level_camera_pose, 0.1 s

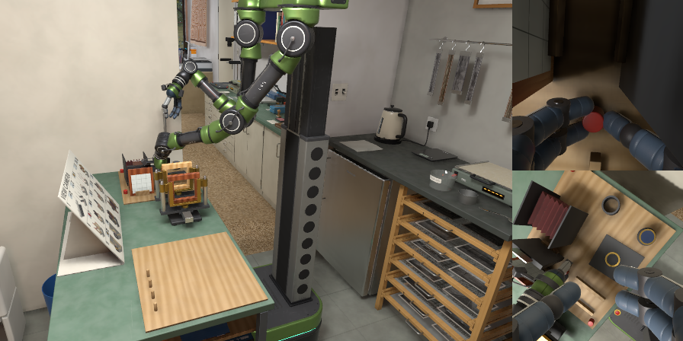R -396 421 1694, -23 97 -10, 43 19 88, 27, tips 0 -23 145, 12 22 147, -12 22 147. L -424 711 1521, -11 99 -5, -39 0 92, 8, tips 0 12 145, 12 -12 146, -12 -14 147. Base. Camera 1605, 2 38 93, 100 -4 0
R401605673477597490543519588027t500500500i500500500m500500500 L394678630489599495461500592008t500500500i500500500m500500500 B500500500

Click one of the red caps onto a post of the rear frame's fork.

R401605673477597490543519588028t500499500 L394676630489599495461500592000t500493497i500504498m500507498
